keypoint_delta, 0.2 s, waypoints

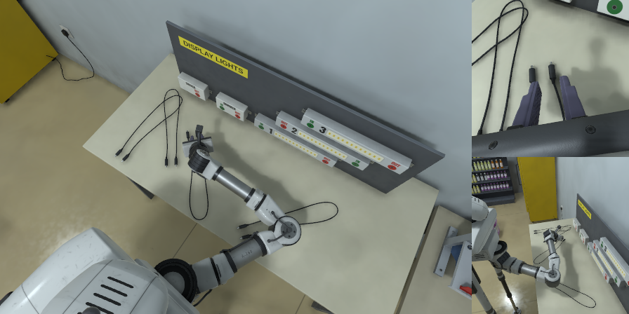R -167 1045 549, -17 65 74, 98 0 22, 27. Base. Camera 1116, -1 91 41, 100 1 0

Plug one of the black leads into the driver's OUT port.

R504505503502497502502497501 B500501500
